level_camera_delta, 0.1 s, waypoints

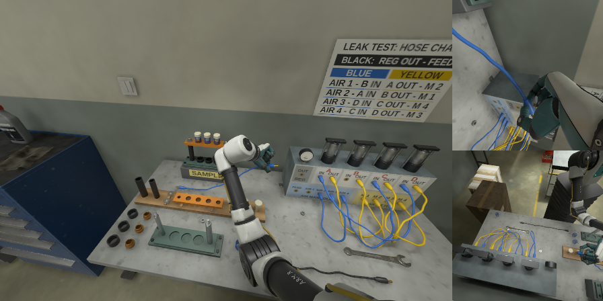R 185 431 515, 72 69 -9, 12 0 99, 4, tips 21 33 106, 18 58 108, 6 45 62, -11 44 55, -22 42 50. Base. Head -22 33. Camera 1500, 0 56 83, 100 -1 0

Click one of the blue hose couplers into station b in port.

R500501501501500501496t500512495i502489493m500500500r500500499l501500500 B500500499 E499504
